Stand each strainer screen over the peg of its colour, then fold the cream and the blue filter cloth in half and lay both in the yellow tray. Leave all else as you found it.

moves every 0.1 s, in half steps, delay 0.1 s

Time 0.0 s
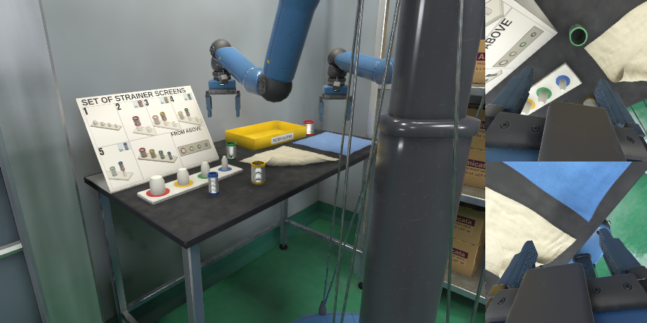C518 R588567582500600500600500495094e625513511 L480557562500600500600500495094e522522499

hold
B500501503
B502503511
B504506522
B505508532
B506511541
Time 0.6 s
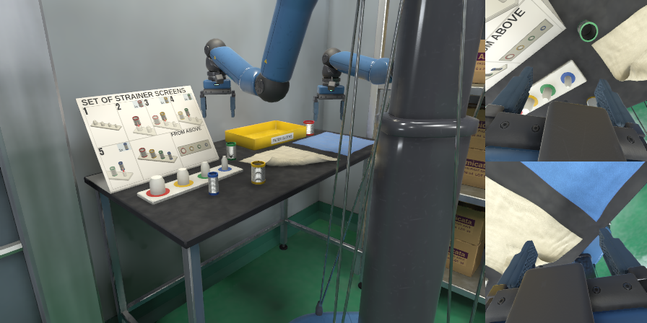C518 R581567582499600500600501499094e621513513 L474557558500600500600500500094e519522497

B508514551
B509516559
B509518565
L499500499 B509519569
B510520573
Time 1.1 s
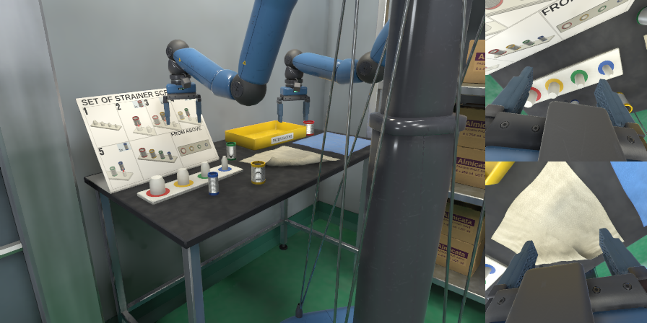C518 R543567581500600500598500521094e600513522 L444557534500600500598500521094e503522485

B511520576
B511521577
B511521576
B510520573
B510518570
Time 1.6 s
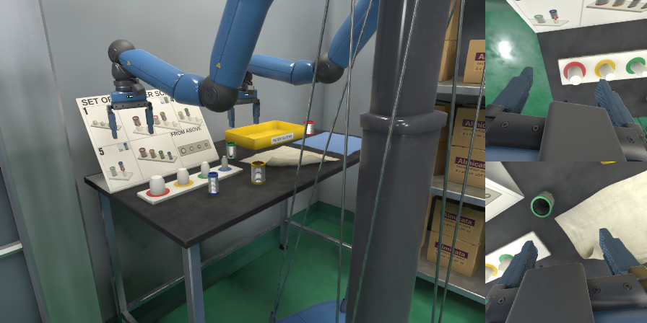C518 R494567567500600500587500549094e567513526 L414557493500600500587500549094e485522464

B509517564
B508516558
B507514550
B506510541
B505508531
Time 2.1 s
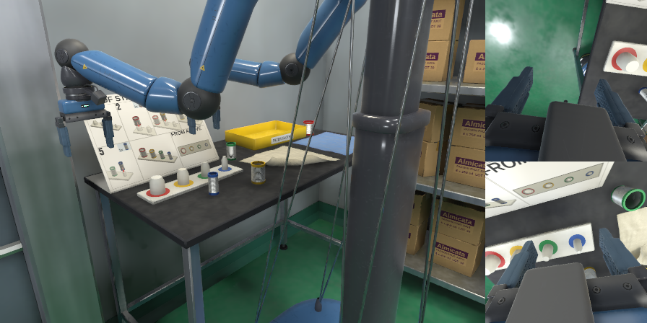C518 R460567544500600500573500568094e536513522 L399557453500600500573499568094e474522439

B503505521
B502503511
hold
hold
hold
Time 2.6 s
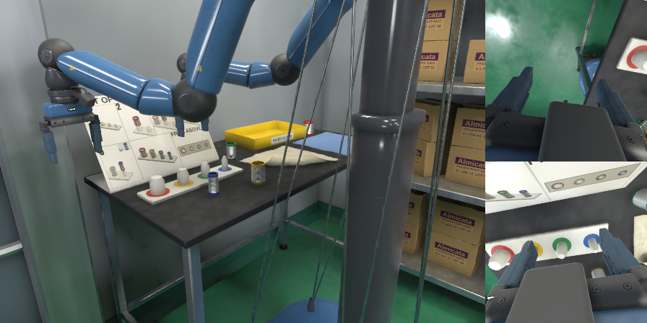C518 R455567540500600500570500571094e532513520 L398557446500600500570500571094e473522436

hold
hold
R500502500 L500502498
R500512500e500512500 L500512500e500512500
R500526500e500528500 L500526500e500528500
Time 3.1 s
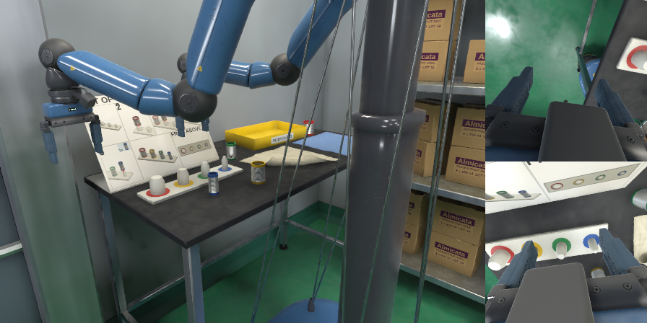C518 R455568540500600500570500571094e532514520 L398558446500600500570500571094e474523436

R500540500e500540500 L500540500e500540500
R500546500e500542500 L500546500e502542500
R500544500e500542500 L500544500e502542500
R500532500e500540500 L500532500e498540500
R500516500e500526500 L500516500e498526500
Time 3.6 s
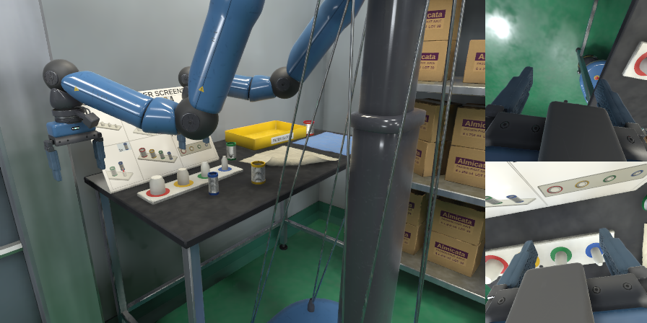C518 R455580540500600500570500571094e532525520 L398570446500600500570500571094e474535436

hold
hold
L502500500
hold
R502500500500500500482
R509498507500502500500
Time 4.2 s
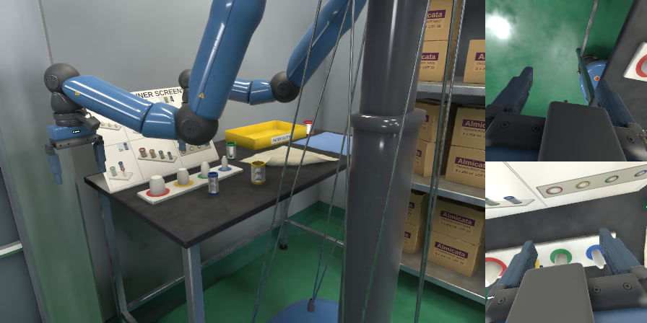C518 R455580540500600500570500571094e532526520 L398570446500600500570500571094e473536436

R520496518502506500500
R538494538506512497500
R559492558508516497500
R570490569508520497500
R574492572508522495500
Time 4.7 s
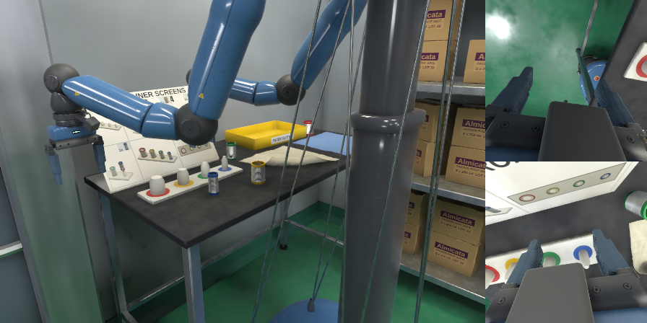C518 R463579548501600503576497565076e538530522 L398570446500600500570500571094e473536436

R574494574510522497500
R576496574510522497500
R577498576510522497500
R577500576510520497500
R576500574510520497500
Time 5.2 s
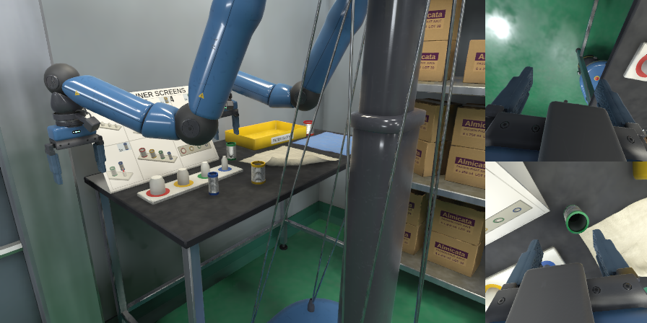C518 R486577571505599511589490545076e552535526 L398570446500600500570500571094e473536436

R576500574512522499500
R574500574512522499500
R574498574512522499500
R574498574510522499500
R577498576510522501500
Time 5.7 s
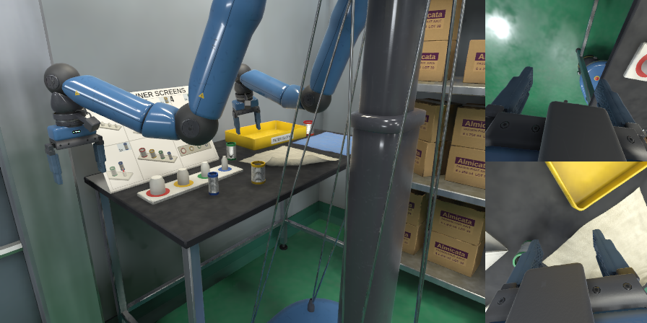C518 R507577592509598520596486524076e560537528 L398570446500600500570500571094e473536436

R576500574512520501500
R576500574512520501500
R574498574512520501500
R574498574512522501500
R576498574512522501500
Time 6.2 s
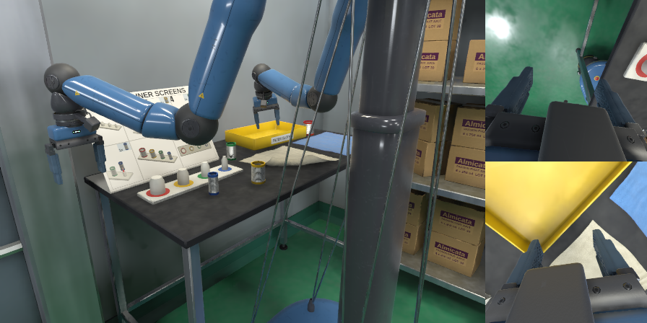C518 R526577611512596527599486505076e564537532 L398570446500600500570500571094e473536436

R576498574512520503500
R575498576512520503500
R574498574512520503500
R574498574514520502500
R574498574514520502500
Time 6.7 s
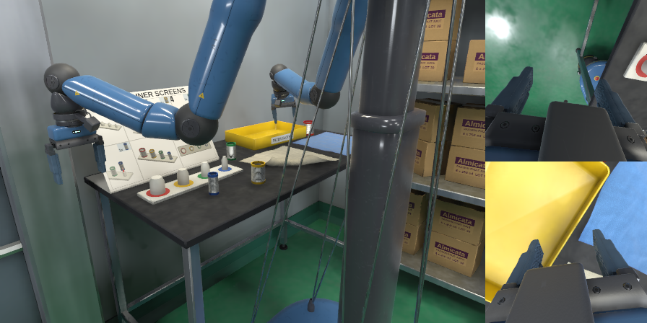C518 R548577632516593534598489484076e568535539 L398570446500600500570500571094e473536436

R574502574513520505500
R574508572513520505500
R572512571515518504500
R568516567513516505500
R552514555510514503500
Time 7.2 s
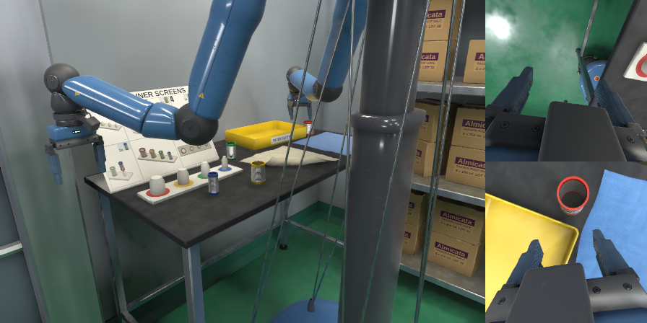C518 R571579654520588542593496463076e573530552 L398570446500600500570500571094e473536436

R534508537508510503500
R516502518
R505500506
hold
hold
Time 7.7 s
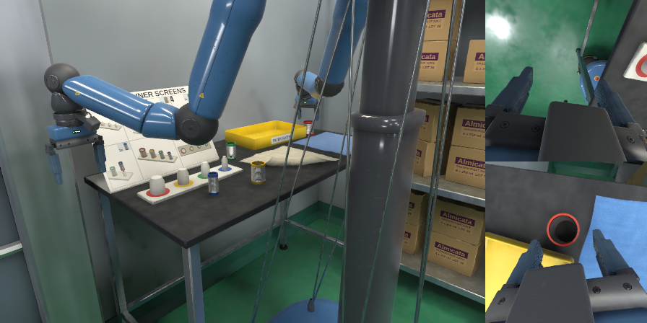C518 R577581661521587545590500457076e575528556 L398570446500600500570500571094e473536436

R500506504
R503518510
R506530517500502500500
R509542523
R509546527
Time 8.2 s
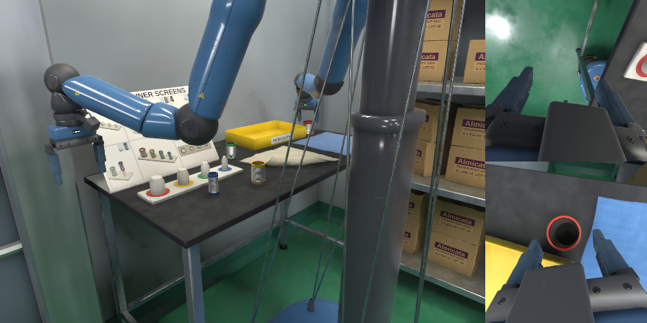C518 R578585664522587545590500457076e575526558 L398570446500600500570500571094e473536436

R509544525
R508532517
R505520510500500500476
R503510506
R500504504
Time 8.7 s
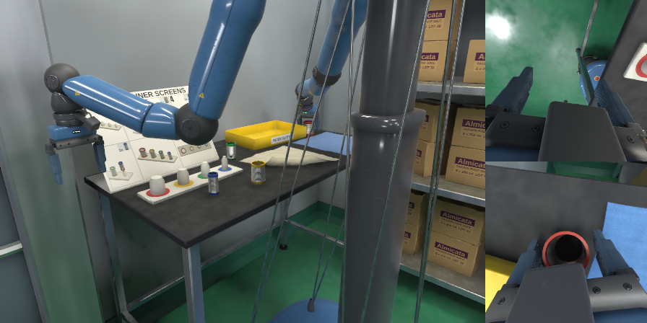C518 R580596669522587545590500456076e575519568 L398570446500600500570500571094e473536436

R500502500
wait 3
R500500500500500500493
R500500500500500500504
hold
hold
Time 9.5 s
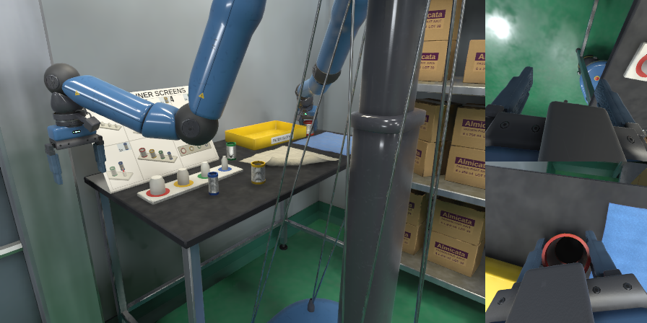C518 R580596670522587545590500456057e575518569 L398570446500600500570500571094e473536436

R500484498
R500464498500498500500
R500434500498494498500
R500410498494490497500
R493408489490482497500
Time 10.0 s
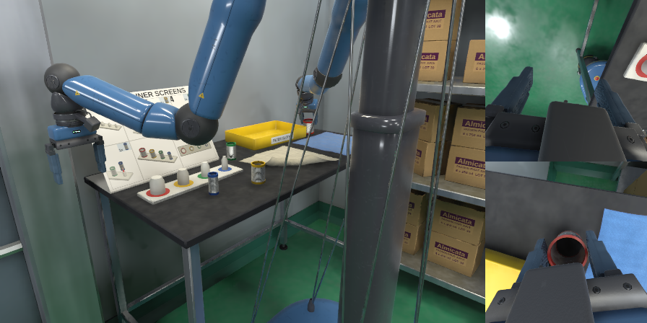C518 R580585670521587544591499459058e575521565 L398570446500600500570500571094e473536436

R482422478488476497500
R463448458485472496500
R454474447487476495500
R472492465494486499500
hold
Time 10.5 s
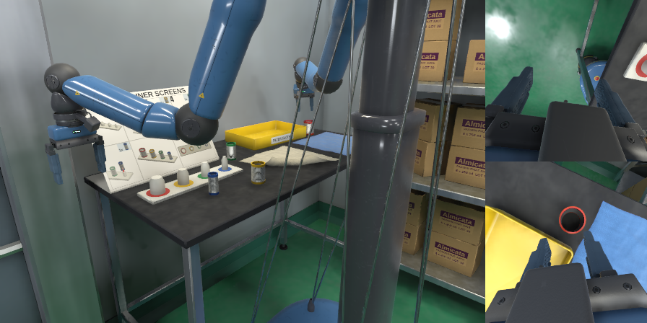C518 R572570660515591539598493481051e574526558 L398570446500600500570500571094e473536436

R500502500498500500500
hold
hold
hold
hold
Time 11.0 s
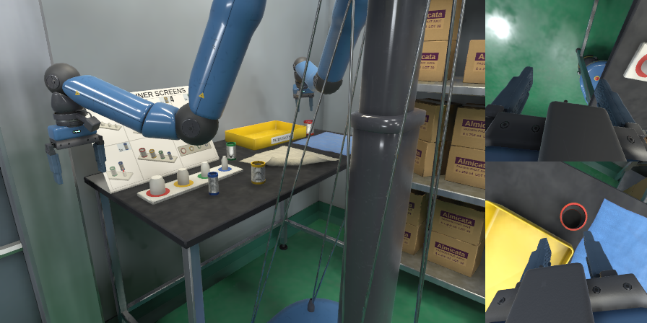C518 R572570660514591538598492481051e574526559 L398570446500600500570500571094e473536436

R504508502504502502525
R513520507506504503500
R521534510511506505500
R526542513515508504500
R521538510513508505500
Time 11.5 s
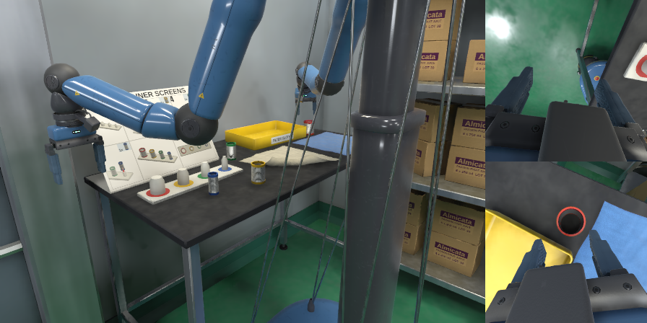C518 R575576662514589544597496477074e575527557 L398570446500600500570500571094e473536436

R513524507511506505500
R506510503
hold
hold
R502506504
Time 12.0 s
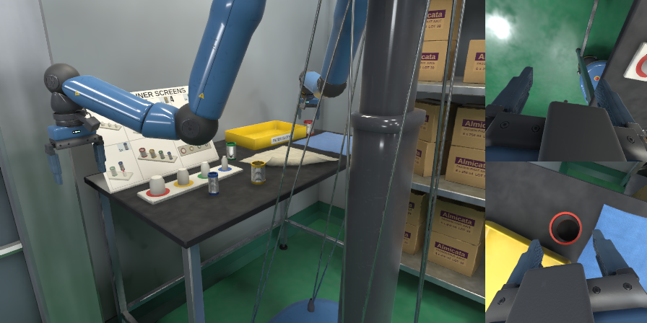C518 R578581663513587548596500474076e577528555 L398570446500600500570500571094e473536436

R503518510
R506532519
R507542525
R507546527
R507544525
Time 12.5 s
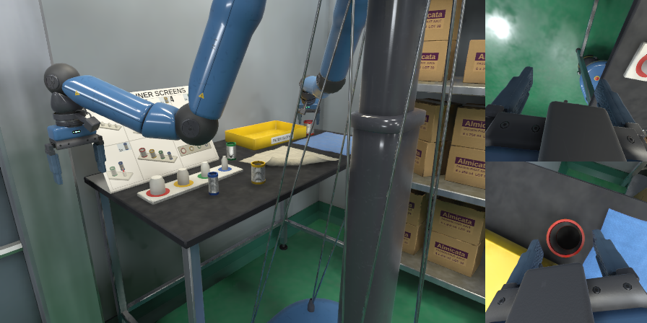C518 R579590669513587548596500473076e577524562 L398570446500600500570500571094e473536436

R506534519
R503520512500500500476
R503510506
R500506502
hold
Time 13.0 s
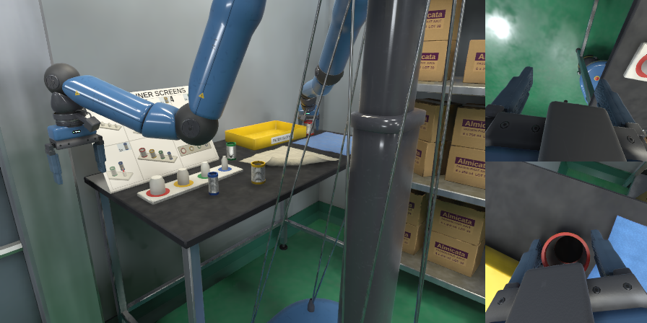C518 R580596672513587548596500473064e577519568 L398570446500600500570500571094e473536436

hold
hold
R500500500500500500493
R500500500500500500504
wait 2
R500484500
R500464498
R493438491498494498500
